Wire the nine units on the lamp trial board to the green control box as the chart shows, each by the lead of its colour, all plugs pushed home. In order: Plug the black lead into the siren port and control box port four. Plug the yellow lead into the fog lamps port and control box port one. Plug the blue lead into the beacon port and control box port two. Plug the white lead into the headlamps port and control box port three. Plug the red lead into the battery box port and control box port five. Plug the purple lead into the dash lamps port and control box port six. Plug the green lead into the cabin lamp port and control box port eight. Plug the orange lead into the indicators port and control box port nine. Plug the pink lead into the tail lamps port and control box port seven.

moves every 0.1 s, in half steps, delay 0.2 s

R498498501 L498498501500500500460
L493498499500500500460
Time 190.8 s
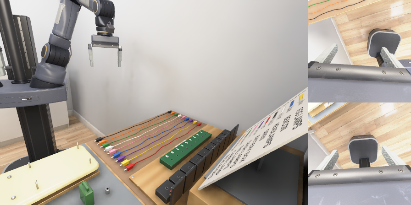C520 R369530366500600500410500457110e302445397 L448526431500600500410500456110e395441483

L486498499500500500460
L473498497
L461498492500500500460
L451498490500500500460
L451498490500500500460
L458498494500500500460
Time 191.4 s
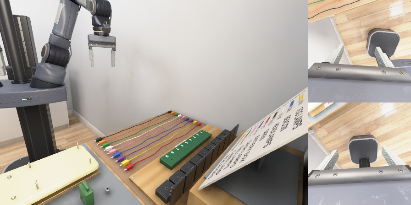C520 R370530366500600500410500456110e302445397 L443526430500600500410500456071e393440484

L470498496500500500473
L483498498
hold
L496498500
hold
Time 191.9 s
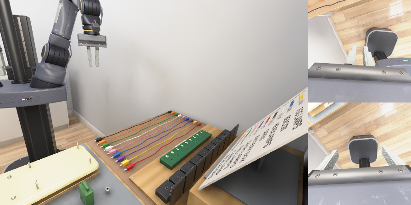C520 R369530366500600500410500456110e302445397 L435526428500600500410500456016e390440487

hold
hold
hold
L496498502
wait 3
B503501503
B510505512
B520511525
R502502499 L502500499 B530518537
B540523548
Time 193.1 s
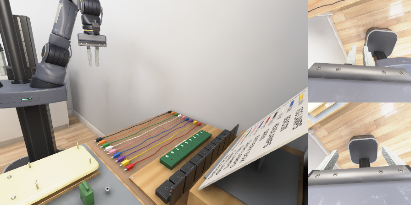C520 R371530366500600500411500455110e304445396 L435525429500600500411500455016e391440487

B547527557
B553531566
B556534572
B557535572
B559536574
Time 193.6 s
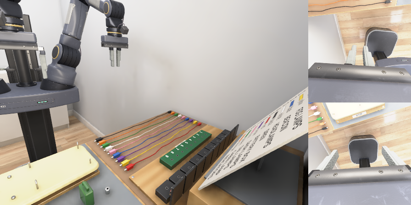C520 R409530365500600500420500440110e338445382 L460525438500600500420500440016e406440488

B559536574
B554532567
B551530563
B543525553
B536521545
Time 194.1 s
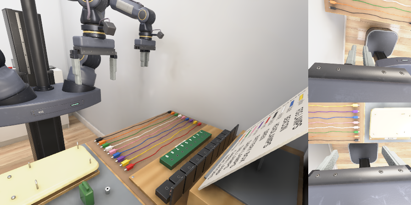C520 R462530376499600500438500421110e388445374 L493525460500600500438500421016e427440494

B525515532
B515509519
hold
hold
hold
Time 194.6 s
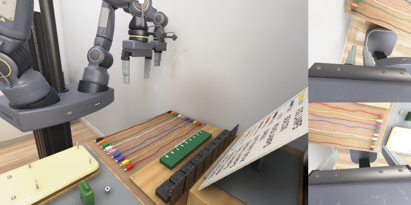C520 R489530388499600500450499413110e416445375 L508525475500600500450500413016e437440499

hold
hold
hold
hold
R493504499501496502460 L499504498501506502500
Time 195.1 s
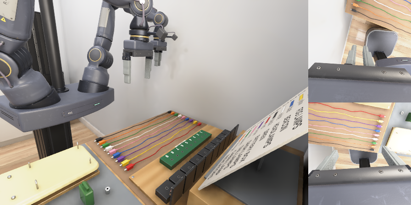C520 R489530388500600500450500413110e416445375 L508525475500600500450500413016e438440499

R488510500503490505460 L504510498503512505500
R481518499504486507460 L508518498506520506500
R477522499505480509460 L511524499507526508500
R472526499505476513460 L511530499509532511500
R472528499506476515460 L512532500510534510500
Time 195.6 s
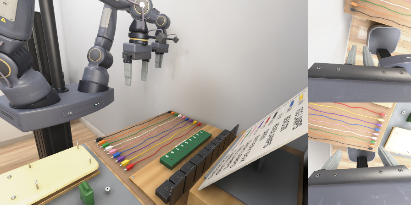C520 R487533388496600502457500410084e417446374 L509528475496600503441500419016e442440498

R471530498506476515460 L515532498510536510500
R470530499505474513460 L513532499512536509500
R470530500503472514460 L514534497514536508500
R470530499502474515473 L512532498513536507500
R470530499502474515500 L514532497513536507500
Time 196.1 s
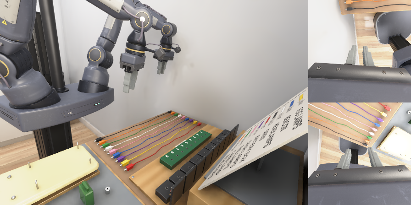C520 R480541388482598504479500402036e420448371 L513537475489598515419500441016e455443495

R470530499502474515500 L515532498515536506500
R472530499500474516500 L515532498515536506500
R470530500500474516500 L512534498515536506500
R470530500500474516500 L514534497515536503500
R470530499499474514500 L514532497515536503500
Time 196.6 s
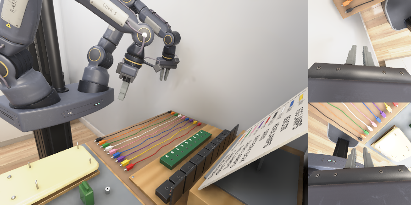C520 R473549388468595499503500400016e426452371 L518546475491595530404500470016e466446490

R471530498497474515500 L512532498514536501500
R470530500497474515500 L515534498516536500500
R472530499496474514500 L515534498515536498500
R472532499496474514500 L514534497515534498500
R470532500494474515500 L512534498516534496500
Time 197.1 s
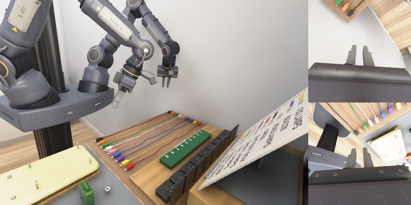C520 R466557388456589489526500403016e432456373 L522556474501589545400500503016e475450485

R470534500494474515500 L514536497516536496500
R472534499493474513500 L514536497516536496500
R472536499492472514500 L514538497515536494500
R470538500491472512500 L514540497514536492500
R470542500491474512500 L514542497512536493500
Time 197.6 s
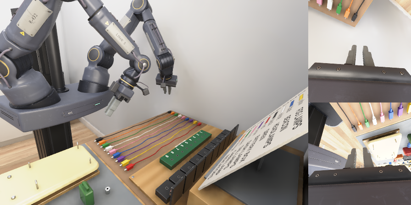C520 R458567388450581471550500414016e439463380 L527567473522581554407500537016e483456476

R470548500491474512500 L514548497514536492500
R472554499491476512500 L512554498513536491500
R477558499491478509500 L511560499510530492500e543548470
R481560499494482506500 L508562498508524493500e543554474
R487552501496488505500 L505552497504516495500
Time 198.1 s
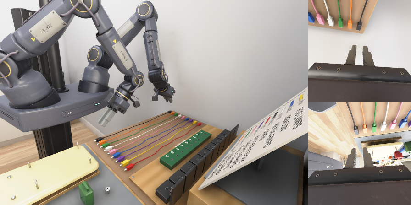C520 R452579388449573455567500426016e445470387 L530579473542573553422500562016e489462469

R493536499 L501536497
R497518499 L499514498
L497504499
hold
hold
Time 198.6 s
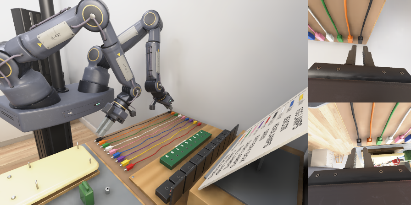C520 R450589388451570449572500431016e451478393 L532589472549571551428500569016e497472464

hold
hold
R495498498
hold
R497498499
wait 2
R497500499
R497504499 L498502501
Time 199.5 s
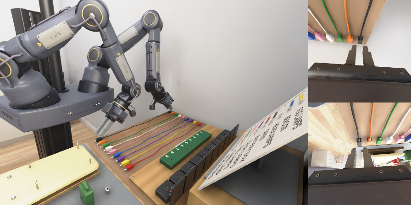C520 R450589388451571449572500431016e450478393 L532589472549571551428500569016e497472464

R497508499 L498506501
R500510500 L497508499
R500512500 L497510499
R499512498 L497510499
R497512499 L497510499
R497510499 L497510499
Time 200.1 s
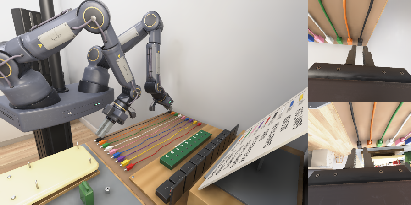C520 R450591388451571449572500431016e451480393 L532591473549571551428500569016e498474464

R498510501 L498510501
R500512500 L498510501
R497510499 L497510499
R497506499
R497502499
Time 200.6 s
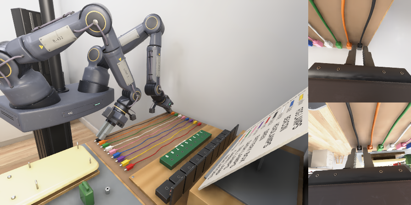C520 R450594388451571449572500431016e453483394 L532594473549571551428500569016e499476463

R497500499500500500484 L497500499500500500484
hold
hold
hold
hold
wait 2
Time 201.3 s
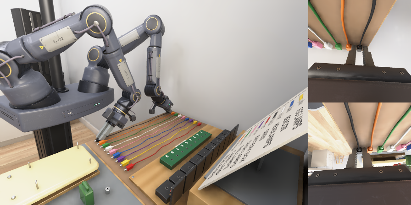C520 R450595388451570449572500431011e453483394 L532594473549571551428500569016e500477462

hold
hold
hold
R500486500502500499500 L501486497
R503470501503502496500 L500468496498500501500
R510446501505508493500 L501444490495496503500
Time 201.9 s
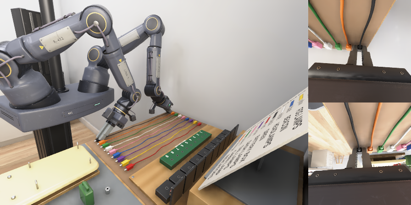C520 R450594388451570449572500431011e453483394 L532594473549571551427500569011e500477462

R519428501507514492500 L502426483490490508500
R530416501512520489500 L506414474486486512500
R540408503515524482500 L510408465483482514500
R548412503516526480500 L512414459481480515500
R552418503515528478500 L515418457479480516500
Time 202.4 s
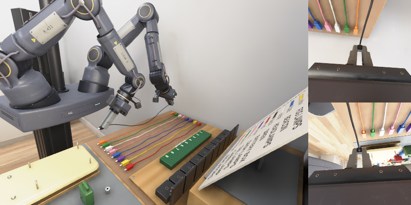C520 R456578388452578460564500423011e446471387 L533578468540578548423500563011e491464469

R552430499515528478500 L517428456476482515500
R552436499514528476500 L519436455476482515500
R555438497513528474500 L521438452474480515500
R554446498511526474500 L524446452475480514500
R555452497510526472500 L527450451475482512500
